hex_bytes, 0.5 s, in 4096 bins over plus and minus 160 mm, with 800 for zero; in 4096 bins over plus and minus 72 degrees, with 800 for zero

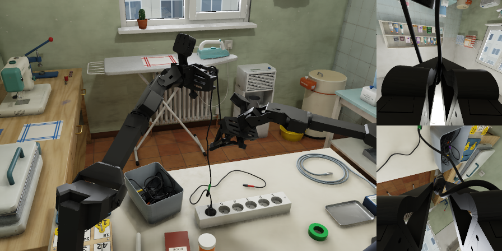R 99 523 831, -65 70 31, -74 -48 -46, 20. L 79 289 842, 74 4 67, -67 2 74, 0. Camera 789, 0 48 87, 100 -1 0

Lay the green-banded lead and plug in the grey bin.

86080487B8298367F75237668147D07EE7E8840FFF
